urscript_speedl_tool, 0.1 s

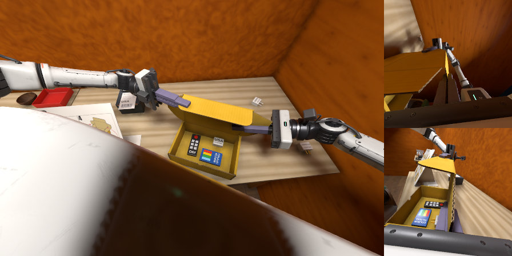R 165 405 269, -89 34 29, 31 0 95, 3. L -19 300 278, 88 -1 -47, 2 -100 7, 2. Base. Head 24 57. Camera 1344, 0 84 54, 100 0 0

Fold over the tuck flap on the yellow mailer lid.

speedl(in_tool([0.000, 0.000, 0.000, 0.00, 0.00, 0.00]), a=5) # right
rq_move(255) # right
speedl(in_tool([0.000, -0.046, -0.005, 0.16, -0.01, 0.95]), a=5) # left
rq_move(254) # left
set_base([0.000, 0.000, 0.00])
set_head([0.00, 0.00])
